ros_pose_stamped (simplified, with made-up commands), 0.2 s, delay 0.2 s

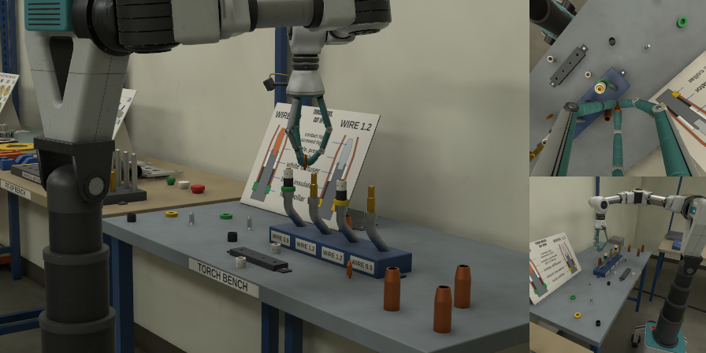R 567 -68 190, 1 0 -100, 99 10 1, 6, tips 0 -10 199, 7 4 199, -9 5 199. Base. Camera -884 -1366 482, 70 69 -17, 70 -71 1
pose: {position: {x: 0.5668, y: -0.0678, z: 0.1897}, orientation: {x: 0.671, y: 0.742, z: 0.006, w: 0.003}}
gripper: {position: 0.0055}
thumb: {thumb_x: 0.0000, thumb_y: -0.0096, thumb_z: 0.1985}
index: {index_x: 0.0069, index_y: 0.0041, index_z: 0.1990}
middle: {middle_x: -0.0085, middle_y: 0.0050, middle_z: 0.1988}
base: {forward: 0.0000, left: 0.0000, turn_left: 0.000}

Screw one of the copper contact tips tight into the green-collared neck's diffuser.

pose: {position: {x: 0.5215, y: -0.0628, z: 0.2157}, orientation: {x: 0.539, y: 0.842, z: 0.002, w: -0.001}}
gripper: {position: 0.0042}
thumb: {thumb_x: 0.0000, thumb_y: 0.0024, thumb_z: 0.1945}
index: {index_x: -0.0091, index_y: -0.0060, index_z: 0.1910}
middle: {middle_x: 0.0075, middle_y: -0.0040, middle_z: 0.1919}
